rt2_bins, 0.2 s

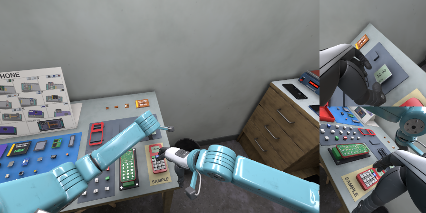R 349 51 908, -11 14 -98, 57 82 5, 96, tips 15 -12 123, 21 106 124, 4 106 125. L 526 187 857, 2 2 -100, -89 -45 -3, 22, tips 16 -21 106, 17 -73 107, 6 -43 74. Base. Camera 119 22 1455, 68 19 -71, 27 -96 0

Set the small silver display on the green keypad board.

0 128 128 128 128 128 128 0 128 128 128 128 128 128 128 128 128 133 126 124 126 130 128 194 128 128 128 128 128 128 128 128 128 128 128 128
